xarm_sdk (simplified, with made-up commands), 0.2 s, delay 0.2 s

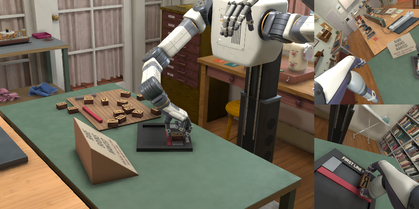R 469 71 41, 0 0 -100, -81 58 0, 40, tips 15 19 125, 24 74 125, 7 74 125, -10 41 59, -22 41 53. L 478 347 500, 0 0 -100, -100 0 0, 96, tips 15 12 123, 21 -106 124, 4 -106 125, -13 -107 122, -28 -104 102. Base. Camera 1408 1172 744, -56 -74 -37, -80 60 1
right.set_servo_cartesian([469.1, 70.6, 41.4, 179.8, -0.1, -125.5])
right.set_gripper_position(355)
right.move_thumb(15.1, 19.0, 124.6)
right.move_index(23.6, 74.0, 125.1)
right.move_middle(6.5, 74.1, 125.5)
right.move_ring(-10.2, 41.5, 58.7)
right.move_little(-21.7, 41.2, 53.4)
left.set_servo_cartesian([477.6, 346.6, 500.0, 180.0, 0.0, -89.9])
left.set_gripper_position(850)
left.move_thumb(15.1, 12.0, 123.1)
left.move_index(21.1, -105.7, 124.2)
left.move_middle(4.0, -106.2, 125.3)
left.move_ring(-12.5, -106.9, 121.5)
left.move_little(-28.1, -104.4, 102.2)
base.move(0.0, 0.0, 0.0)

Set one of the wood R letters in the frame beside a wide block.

right.set_servo_cartesian([471.7, 73.5, 34.3, 179.8, 0.0, -125.5])
right.set_gripper_position(222)
right.move_thumb(16.1, 23.9, 123.6)
right.move_index(23.4, 71.3, 124.4)
right.move_middle(6.4, 72.0, 124.5)
right.move_ring(-10.5, 41.7, 58.4)
right.move_little(-20.9, 40.3, 54.1)
left.set_servo_cartesian([477.6, 346.5, 500.0, 180.0, 0.0, -89.9])
base.move(0.0, -0.2, 0.0)
